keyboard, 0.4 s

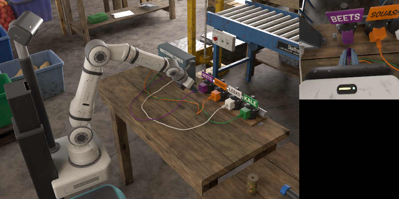R 167 934 1523, 52 78 33, 54 0 -84, 12. Base. Camera 1834, -4 54 84, 100 7 0

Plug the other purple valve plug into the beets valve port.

> d8 f1 w5 x12
